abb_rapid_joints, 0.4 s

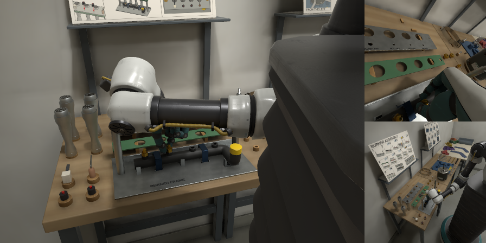R joints 0 8 90 -26 -106 114, 311 -387 56, 1 -1 -100, -48 -88 0, 0, tips 17 35 124, 17 56 125, 7 45 63, -10 42 57, -22 42 51. Torso joints 462. Base. Camera 191 156 393, 13 -89 -44, -99 -14 -2
MoveAbsJ [0.1,8.1,90.0,-25.9,-106.1,113.7], vmax, fine, tool0;
g_MoveTo 0.2;
Set_thumb [17.1,35.2,123.9];
Set_index [16.7,56.2,124.7];
Set_middle [6.8,44.6,63.2];
Set_ring [-10.2,41.6,56.6];
Set_little [-21.7,41.6,51.3];
Set_torso [462.4];
Set_base [0.0,0.0,0.0];

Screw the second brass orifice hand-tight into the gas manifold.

MoveAbsJ [2.6,8.6,87.6,-22.4,-111.6,121.6], vmax, fine, tool0;
g_MoveTo 0.0;
Set_thumb [17.2,35.4,124.2];
Set_index [16.3,56.3,125.2];
Set_middle [6.8,44.2,63.7];
Set_ring [-10.1,41.4,56.0];
Set_little [-21.2,41.0,51.3];
Set_base [-0.1,0.1,0.0];
